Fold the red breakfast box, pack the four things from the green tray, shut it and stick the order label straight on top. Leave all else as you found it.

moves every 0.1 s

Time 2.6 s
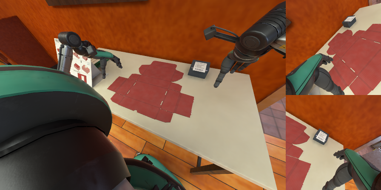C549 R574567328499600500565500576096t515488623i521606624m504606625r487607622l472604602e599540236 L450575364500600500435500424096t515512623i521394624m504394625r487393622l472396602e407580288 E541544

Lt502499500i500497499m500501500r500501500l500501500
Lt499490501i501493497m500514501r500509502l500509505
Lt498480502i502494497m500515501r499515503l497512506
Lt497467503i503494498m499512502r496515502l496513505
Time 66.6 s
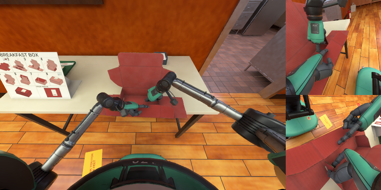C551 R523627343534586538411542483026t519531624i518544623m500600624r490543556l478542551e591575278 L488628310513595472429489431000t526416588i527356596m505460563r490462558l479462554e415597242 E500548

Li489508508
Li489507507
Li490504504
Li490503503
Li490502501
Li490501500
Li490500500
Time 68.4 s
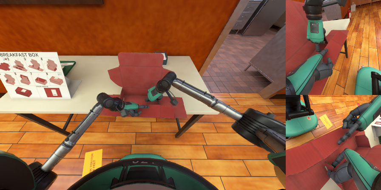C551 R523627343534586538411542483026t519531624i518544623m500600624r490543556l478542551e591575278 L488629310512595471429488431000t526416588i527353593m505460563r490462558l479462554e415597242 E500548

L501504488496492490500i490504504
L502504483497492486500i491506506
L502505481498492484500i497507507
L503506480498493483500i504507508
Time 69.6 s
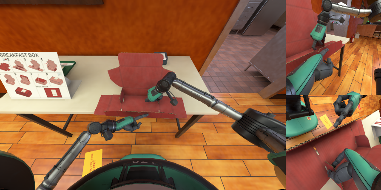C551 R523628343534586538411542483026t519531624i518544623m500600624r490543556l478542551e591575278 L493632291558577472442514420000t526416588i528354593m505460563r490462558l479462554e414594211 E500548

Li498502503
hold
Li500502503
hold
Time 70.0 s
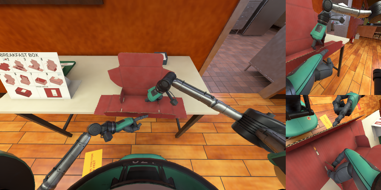C551 R523628343534586538411542483026t519531624i518544623m500600624r490543556l478542551e591575278 L493633290558576471443514419000t526416588i526356596m505460563r490462558l479462554e414594211 E500548

hold
hold
L479501501503503504500
L458501502506506509500
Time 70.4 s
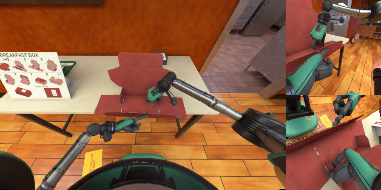C551 R523628343533586538411542483026t519531624i518544623m500600624r490543556l478542551e591575278 L490633291557577472441514420000t526416588i526356597m505460563r490462558l479462554e412593211 E500548

L447501503507507511500e471482499
L447501503507506511500e474482498
L447501502507506511500e475480497
L448501502506507512500
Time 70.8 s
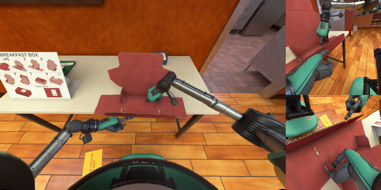C552 R523627343533586538411542483026t519531624i518544623m500600624r490543556l478542551e591575278 L467633292541588476433512427000t526416588i526356597m505460563r490462558l479462554e400585209 E500548

L451500505506507512500
L455499507505507511500
L459497509504508511500
L462496510503508512500
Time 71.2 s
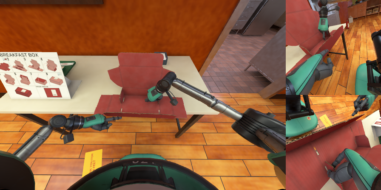C551 R523628343534586538411542483026t519531624i518544623m500600624r490543556l478542551e591575278 L447633294524595480424506435000t526416588i526356597m505460563r490462558l479462554e392577211 E500548

L464495512503508512500
L464495511503508512500
L464495511503508512500
L467495514503508511500
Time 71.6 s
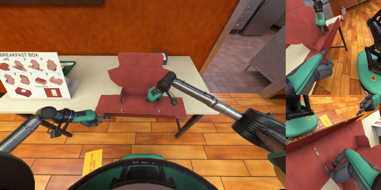C551 R523628343534586538411542483026t519531624i518544623m500600624r490543556l478542551e591575278 L431630299505598483417495444000t526416588i526356597m505460563r490462558l479462554e386572216 E500548

L479495525501508509500
L493495536499508507500
L504494542500511508500
L510494542502514508500i500499499
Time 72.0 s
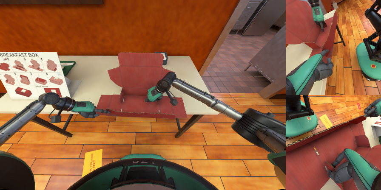C551 R523628343534586538411542483026t519531624i518544623m500600624r490543556l478542551e591575278 L426628311491598484412485456000t526416588i527357598m505460563r490462558l479462554e383571232 E500548

L514493538503516508500i499497496
L517494534505517508500i498496495
L519495530506517508500i497496495
L520496526507517507500i497496495
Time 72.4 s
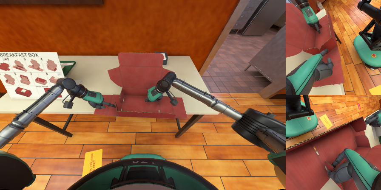C551 R523628343534586538411542483026t519531624i518544623m500600624r490543556l478542551e591575278 L431626326477597493406476477000t526416588i526354594m505460563r490462558l479462554e389576250 E500548

L521495521507518507500i498497495
L522496517507518506500i500497495
L524496514507518506500i503497495
L525497511507518506500i505497495
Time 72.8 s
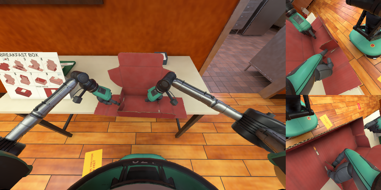C551 R523628342534586538411542483026t519531624i518544623m500600624r490543556l478542551e591575278 L440624334468594509405468499000t526416588i525353593m505460563r490462558l479462554e395578259 E500548

L525497508507518505500i507497495
L525497505506519504500i506497495
L524498502506519503500i504497495
L522499499506518501500i499497496
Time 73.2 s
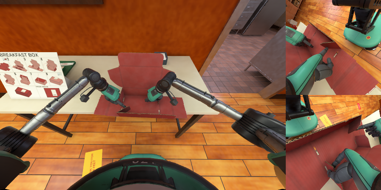C552 R523628342534586538411542483026t519531624i518544623m500600624r490543556l478542551e591575278 L450623337467590527411461521000t526416588i532351589m505460563r490462558l479462554e400578265 E500548

L517500494504513500500i494499499
L511501489502508500500i489502503
L508501486500505500500i489503505
L507501487500504500500i492506507
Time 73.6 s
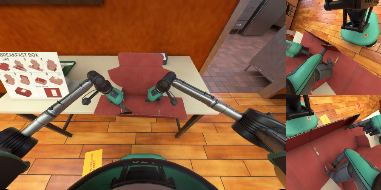C551 R523628343534586538411542483026t519531624i518544623m500600624r490543556l478542551e591575278 L456623333471589535415459532000t526416588i522352591m505460563r490462558l479462554e399579264 E500548

L505501492i500507509
L500501499499499500500i509502503
L490500512498493499500i511496496
L480498521497487499500i511496496
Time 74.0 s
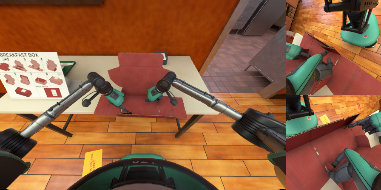C551 R523628343534586538411542483026t519531624i518544623m500600624r490543556l478542551e591575278 L455623332470589533414460531000t526416588i525357598m505460563r490462558l479462554e399579263 E500548

L476498517496484498500i511497495
L478499508495483498500i508497495
L486500502496489499500i502497495
Li493496495
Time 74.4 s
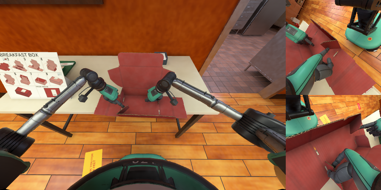C551 R523628343534586538411542483026t519531624i518544623m500600624r490543556l478542551e591575278 L447622336467592521408464514000t526416588i535354593m505460563r490462558l479462554e398578263 E500548

Li490496495
Li489500500
L499500500500499500500i491502503
L491500499498492499500i498504506
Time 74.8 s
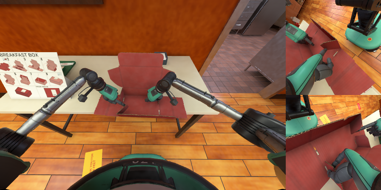C551 R523628342534586538411542483026t519531624i518544623m500600624r490543556l478542551e591575278 L447622336467592521408463514000t526416588i522352591m505460563r490462558l479462554e398578263 E500548

L481500497495486497500i503504506
L476500493493483495500i505502503e491499485
L475500489493482494500i504500500
L476501485494482494500
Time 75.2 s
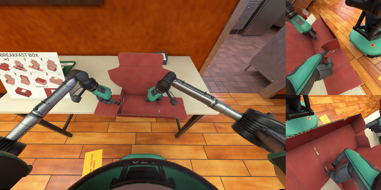C551 R523628343534586538411542483026t519531624i518544623m500600624r490543556l478542551e591575278 L438623332470595506405470495000t526416588i526355596m505460563r490462558l479462554e394577258 E500548

L476501482494483493500i501499498
L478502475494484491500
L480502469494484490500i500498498
L481502465495484490500i501497496
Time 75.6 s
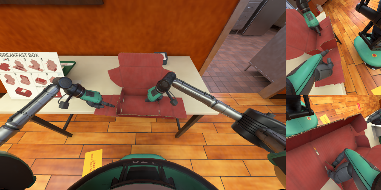C551 R523628343534586538411542483026t519531624i518544623m500600624r490543556l478542551e591575278 L429623322482598493405481474000t526416588i527356597m505460563r490462558l479462554e386573244 E500548

L483503464495484489500
L491507464495485488500i500501501
L499512464495486488500i500503503
L508518463495486487500e510508455
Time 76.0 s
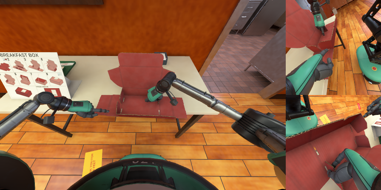C551 R523628343534586538411542483026t519531624i518544623m500600624r490543556l478542551e591575278 L426626306501599485411494454000t526416588i527355595m505460563r490462558l479462554e382568225 E500548

L514522462495487486500
L518523461495487485500
L521521465496488486500
L534514480497492490500
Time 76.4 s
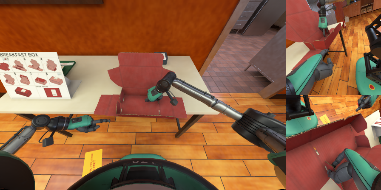C552 R523627342534586538411542483026t519531624i518544623m500600624r490543556l478542551e591575278 L434634290525595482422509439000t526416588i527357597m505460563r490462558l479462554e390573206 E500548

L548506497497496494500
L555500506498498496500
L552498508498499497500
L534495512
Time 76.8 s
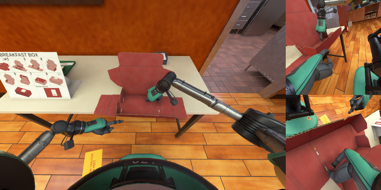C552 R523627342534586538411542483026t519531624i518544623m500600624r490543556l478542551e591575278 L455636290532593480425512435000t526416588i527357597m505460563r490462558l479462554e394578208 E500548

L514492518
L502492520
L500493518
L501496516
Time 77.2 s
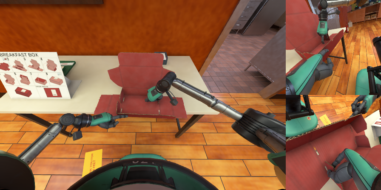C552 R523627342534586538411542483026t519531624i518544623m500600624r490543556l478542551e591575278 L458633297532592479425512435000t526416588i528357597m505460563r490462558l479462554e394582215 E500548

L501497514i498499500
L500498509i497499500
L500499504i496498499
Li495496495
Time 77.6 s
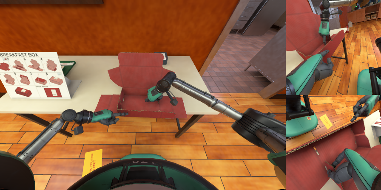C552 R523627343534586538411542483026t519531624i518544623m500600624r490543556l478542551e591575278 L459632300532592479425512435000t526416588i528359600m505460563r490462558l479462554e395583219 E500548

L499501500i494496495
L494503487501498500500i493496495
L487506475504498500500i494496495
L474507478509498501500i500496495
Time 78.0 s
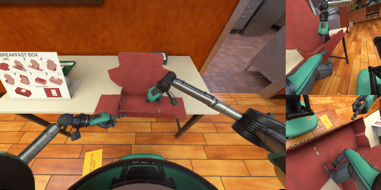C552 R523627342534586538411542483026t519531624i518544623m500600624r490543556l478542551e591575278 L456633295533593482425514435000t526416588i521355595m505460563r490462558l479462554e394580212 E500548

L462506490514498502500i505498498
L456506497516497503500i505500500
L455507499517497503500i504501501
L455507499517498504500i502502503
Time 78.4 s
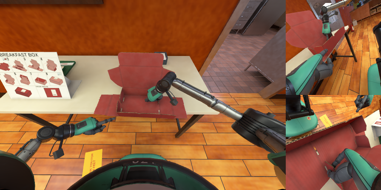C552 R523627342534586538411542483026t519531624i518544623m500600624r490543556l478542551e591575278 L439635293530595505427526437000t526416588i526354594m505460563r490462558l479462554e397575198 E500548

L455508500516497503500i501503503
L456513502513495500500
L457520506511492497500i500501501
L458525509509491494500
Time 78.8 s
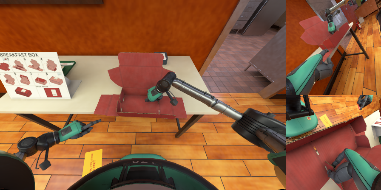C551 R523627343534586538411542483026t519531624i518544623m500600624r490543556l478542551e591575278 L420640294529592526432539438000t526416588i527357597m505460563r490462558l479462554e405578193 E500548

L461526509507491493500
L475517506504494496500
L491507502501497499500
hold
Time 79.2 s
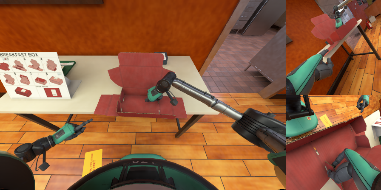C552 R523627342534586538411542483026t519531624i518544623m500600624r490543556l478542551e591575278 L410647296532588535440547435000t526416588i527356597m505460563r490462558l479462554e409584197 E500548

hold
hold
L502521508
L505538515
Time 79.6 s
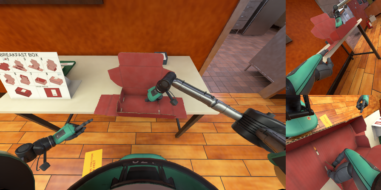C551 R523627343534586538411542483026t519531624i518544623m500600624r490543556l478542551e591575278 L410650297532588535440547435000t526416588i527356597m505460563r490462558l479462554e409586199 E500548

L508530521
L509510524
L510499526
L510496524
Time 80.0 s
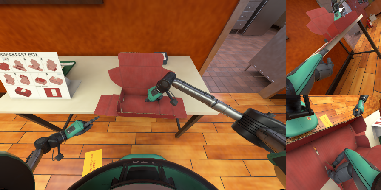C552 R523627342534586538411542483026t519531624i518544623m500600624r490543556l478542551e591575278 L414658307532588534440547435000t526416588i527356597m505460563r490462558l479462554e410591208 E500548

L507489516
L503481507e492494496
L502475505
L504471508i499500500
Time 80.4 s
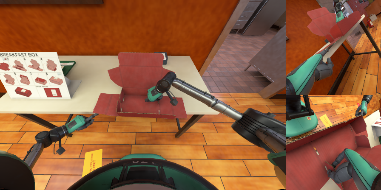C552 R523627342534586538411542483026t519531624i518544623m500600624r490543556l478542551e591575278 L416651311532588534440547435000t526416588i527357597m505460563r490462558l479462554e408589208 E500548

L510463510499501501500
L517455510497501502500i499499499
L525452508495500504500i500498497
L531453505493500506500i501497495
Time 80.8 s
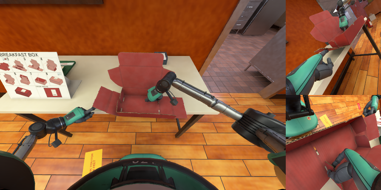C552 R523627342534586538411542483026t519531624i518544623m500600624r490543556l478542551e591575278 L422634315528591531438542433000t526416588i526357598m505460563r490462558l479462554e401584205 E500548

L537458504491501508500i502497495
L540462505490502509500i503496495
L541469507489503510500
L541476508488504510500i503500501
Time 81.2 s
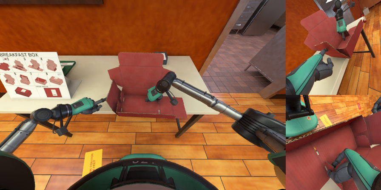C552 R523627343534586538411542483026t519531624i518544623m500600624r490543556l478542551e591575278 L437618316516597517432524431000t526416588i527354593m505460563r490462558l479462554e389575213 E500548

L538484510488505511500i502503505
L533491511488506512500i501504506e496503559
L525498514488507513500i499506508e506510558
L515501514489507512500i498503504
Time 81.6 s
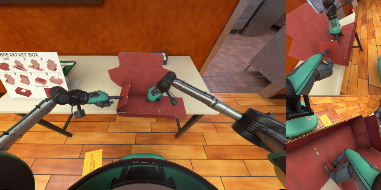C551 R523627343534586538411542483026t519531624i518544623m500600624r490543556l478542551e591575278 L450614320500600500425500434000t526416588i528358599m505460563r490462558l479462554e386575236 E500548

L489496511495506506500i498496495
L462491506502504498500i495496495
L448495504506504492500i495496495
L447503505507506489500i497496495e491488469
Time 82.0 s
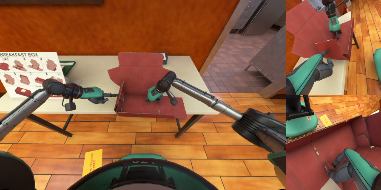C552 R523627342534586538411542483026t519531624i518544623m500600624r490543556l478542551e591575278 L439611323499600500420499440000t526416588i523356597m505460563r490462558l479462554e382569236 E500548

L448514508508507488500i501496495e503504476
L451522509509508487500i505497495
L459523509509507487500i504499499
L469517510509506486500i503500501
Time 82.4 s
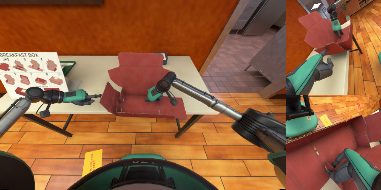C551 R523628343534586538411542483026t519531624i518544623m500600624r490543556l478542551e591575278 L420619326519598511416521450000t526416588i526354593m505460563r490462558l479462554e385574229 E500548

L484508510509504485500
L496501510509503484500
L502498510509502484500
L503498510508502484500
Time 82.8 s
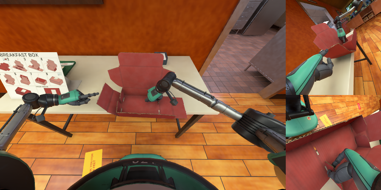C551 R523628342534586538411542483026t519531624i518544623m500600624r490543556l478542551e591575278 L417620330541589522422546459000t526416588i527355595m505460563r490462558l479462554e392582232 E500548

L503499510508502483500
L503499510508502483500
L503499510508502484500
L503499510508502485500
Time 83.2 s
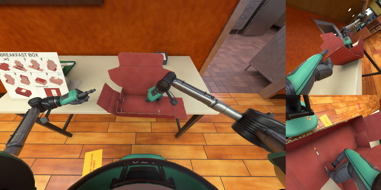C551 R523628342534586538411542483026t519531624i518544623m500600624r490543556l478542551e591575278 L419619334562573530434568468000t526416588i527355595m505460563r490462558l479462554e398587238 E500548

L502500507505501490500
hold
hold
hold
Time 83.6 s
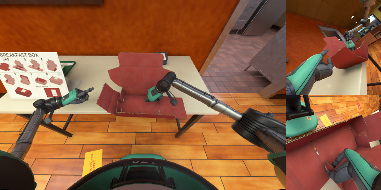C551 R523628343534586538411542483026t519531624i518544623m500600624r490543556l478542551e591575278 L420618336568566532441575472000t526416588i527355595m505460563r490462558l479462554e401589242 E500548

Lt500501502i499501501
Lt498513516i496509510m501500502r500500501
Lt493542535i492519518m501499505r500500502l500500501
Lt490574536i490527521m501497509r500499505l500499503
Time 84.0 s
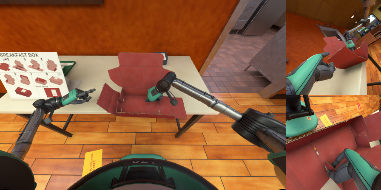C551 R523628342534586538411542483026t519531624i518544623m500600624r490543556l478542551e591575278 L420618336568566532441575472009t523438612i521369610m506459567r490462560l479462555e401589242 E500548

Lt491581520i492526516m501498507l500500503
Lt495553505i496521511m500498505l500499504
Lt498531496m500499503r500500502
Lt499513497r500499502
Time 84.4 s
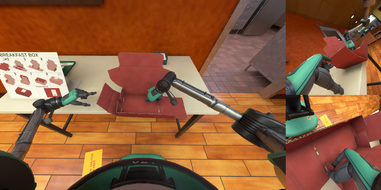C551 R523628342534586538411542483026t519531624i518544623m500600624r490543556l478542551e591575278 L420618336568566532441575472066t516507625i516394624m506457574r490461564l479461559e401589242 E500548

hold
L503500501500501500500t499493501i499505502r500499502
L507499502t500489501i500511502r500499501
L510499502500501500500t500488501i500511502
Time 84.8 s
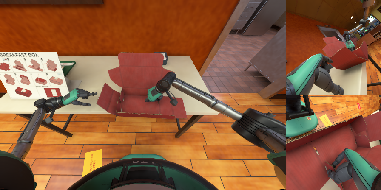C551 R523628342534586538411542483026t519531624i518544623m500600624r490543556l478542551e591575278 L422618336568566532440575472057t515502625i515404626m506457574r490460566l479461559e401589242 E500548

L511500502500501500500t500489500i500510500
L512500503500501500500t500490499
L512499503500501500500t500489500
L512499503500501500500t500490500i500504499
